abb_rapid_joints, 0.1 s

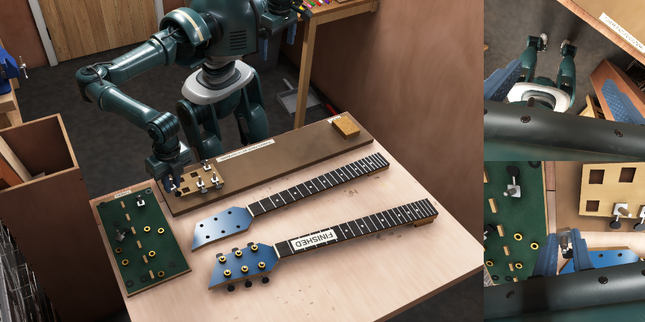R joints 75 93 -70 98 -89 95 10, 352 -535 1065, -1 -1 -100, 8 100 -1, 19. L joints 117 5 -75 100 -60 101 -79, 284 -52 1245, 0 0 -100, 0 -100 0, 110. Torso joints 466. Base. Camera 1083 -1002 2036, -49 49 -72, 71 71 0
T_ROB_R: MoveAbsJ [74.8,93.0,-69.9,97.9,-89.0,95.3,9.7], vmax, fine, tool0;
T_ROB_R: g_MoveTo 19.0;
T_ROB_L: MoveAbsJ [116.8,5.3,-74.9,100.1,-60.0,100.9,-78.6], vmax, fine, tool0;
T_ROB_L: g_MoveTo 110.0;
Set_torso [466.0];
Set_base [0.0,0.0,0.0];

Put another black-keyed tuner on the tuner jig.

T_ROB_R: MoveAbsJ [73.9,94.0,-69.7,105.2,-87.7,94.3,28.1], vmax, fine, tool0;
T_ROB_R: g_MoveTo 13.1;
Set_base [-0.1,0.1,0.0];
